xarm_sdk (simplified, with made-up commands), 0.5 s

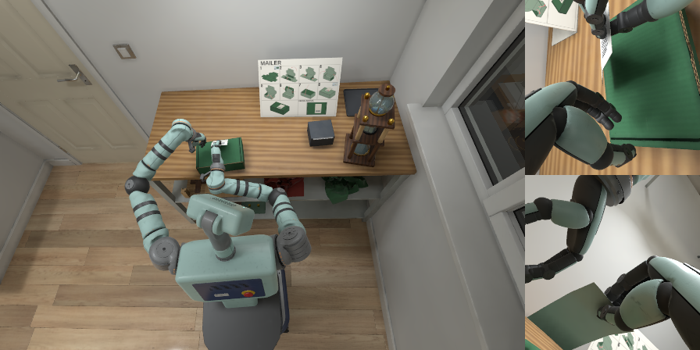R 607 56 1015, 88 -9 -46, 46 -4 89, 0, tips 12 35 104, 18 44 105, 3 45 105. L 625 162 989, -4 38 -93, -66 68 31, 30, tips 13 -19 104, 18 -60 105, 4 -61 105. Base. Camera -102 -179 2001, 47 4 -88, -7 -99 -8
right.set_servo_cartesian([606.7, 56.4, 1015.1, 117.7, 0.1, 84.5])
right.set_gripper_position(0)
right.move_thumb(12.4, 35.0, 103.6)
right.move_index(17.8, 43.9, 104.6)
right.move_middle(3.3, 44.7, 104.7)
left.set_servo_cartesian([624.8, 162.4, 988.8, 161.7, 13.0, -140.2])
left.set_gripper_position(311)
left.move_thumb(12.8, -18.6, 104.2)
left.move_index(17.9, -60.5, 105.4)
left.move_middle(3.5, -60.8, 105.3)
base.move(0.0, 0.0, 0.0)

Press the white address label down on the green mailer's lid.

right.set_servo_cartesian([596.4, 56.2, 977.0, 117.7, 0.1, 84.5])
right.move_thumb(11.4, 39.1, 102.7)
right.move_index(17.8, 40.8, 103.6)
right.move_middle(3.3, 43.7, 103.7)
left.set_servo_cartesian([625.5, 131.2, 986.9, 161.9, 13.3, -140.7])
left.set_gripper_position(315)
left.move_thumb(12.9, -18.2, 104.2)
left.move_index(17.9, -60.6, 105.4)
left.move_middle(3.5, -61.3, 105.2)
